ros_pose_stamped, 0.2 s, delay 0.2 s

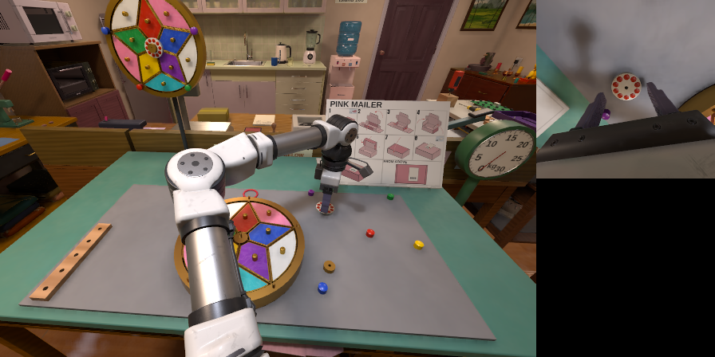R 779 -135 905, 0 0 -100, -96 27 0, 72. Base. Head 4 35. Camera 258 6 1341, 82 6 -57, 7 -100 0
pose: {position: {x: 0.7785, y: -0.1352, z: 0.9054}, orientation: {x: 0.604, y: -0.797, z: -0.001, w: 0.001}}
gripper: {position: 0.0719}
base: {forward: 0.0000, left: 0.0000, turn_left: 0.000}
head: {pan: 0.069, tilt: 0.610}

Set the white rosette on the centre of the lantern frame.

pose: {position: {x: 0.7772, y: -0.1353, z: 0.8931}, orientation: {x: 0.604, y: -0.797, z: 0.000, w: 0.000}}
